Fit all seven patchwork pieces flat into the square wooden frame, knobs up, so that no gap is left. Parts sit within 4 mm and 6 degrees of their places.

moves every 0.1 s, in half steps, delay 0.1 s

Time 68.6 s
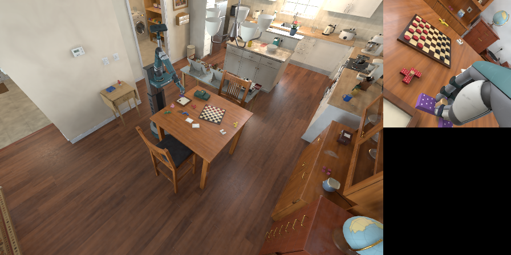C550 R472837684500600500571500430003t515537624i525557626m507554624e401726748

B532500501
B541500501
Rt502505498m500500501 B549500502
B556500502
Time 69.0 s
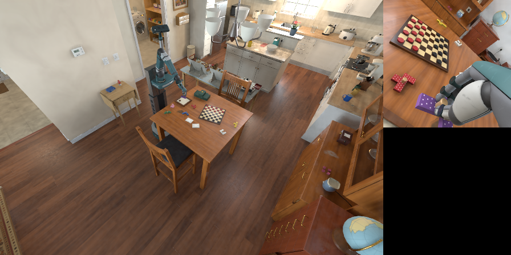C550 R480837675500600500571500430003t515537624i525557626m507554624e410726739

B562500501
B567500500
B570500500
B572500501
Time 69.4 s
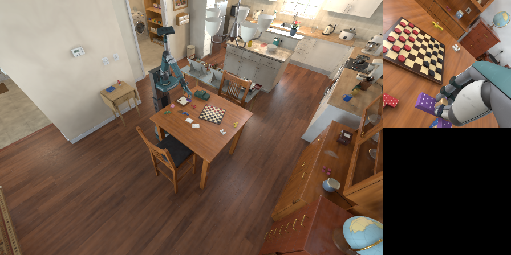C550 R499837658500600500571500430003t515537624i525557626m507554626e429726722

B571500500
B569500500
B566500500
B562500500
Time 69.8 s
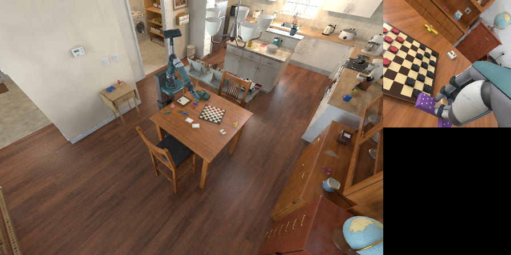C550 R521838638500600500571500430003t515537624i525557626m507554626e450726702

B556500500
B548500500
B539500500
B529500500
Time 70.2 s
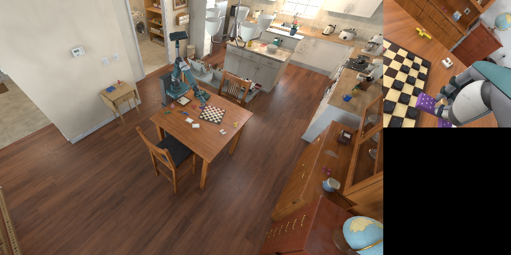C550 R538838622500600500571500430003t515537624i525557626m507554626e468726686

B519500500
B509500500
hold
hold
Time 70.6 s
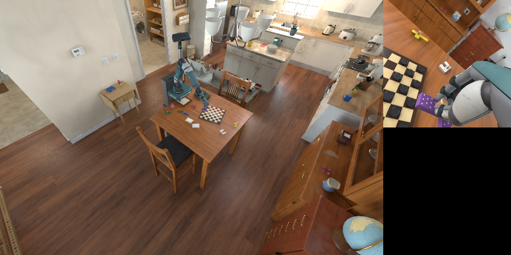C550 R545838616500600500571500430003t515537624i525557626m507554626e475726680

hold
hold
hold
hold
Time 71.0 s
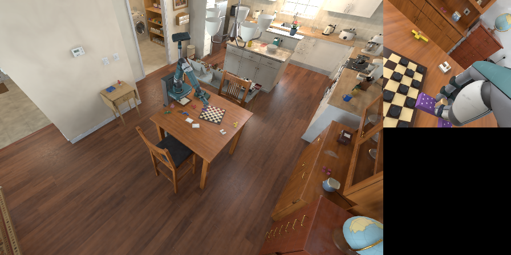C550 R545837616500600500571500430003t515537624i525557626m507554626e474726680

R477502493504514495500
R453506485511532491500
R424510477518552484500
R400516474522568479500
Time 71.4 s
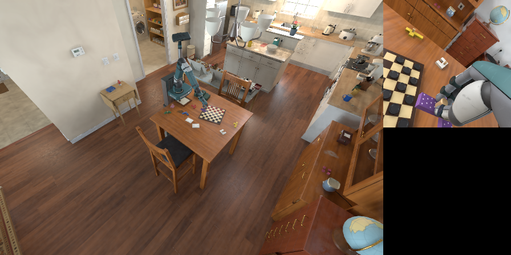C550 R540838615503600503563500423003t515537624i525557626m507554626e473726681

R388520474527576478500t502504499i498495498
R385524476529580479500
R389526478530580481500
R390528480532580484500
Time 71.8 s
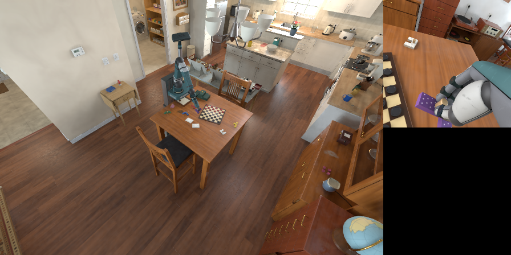C550 R521842611524596515517511402003t516537624i524557626m507554626e467725682

R396528479534578486500
R401528475536578489500
R407530469540578491500
R412530466541578493500
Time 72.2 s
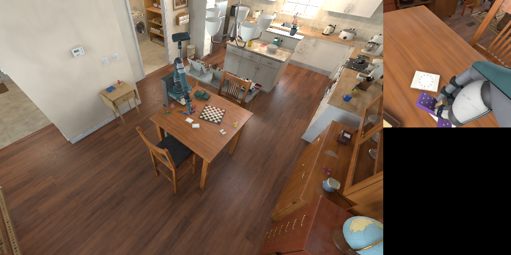C550 R502847608545588517466534413003t516537624i524557626m507554626e465725679

R414528469543576496500
R416526473545576500500
R417526477546574501500
R419526481546574506500
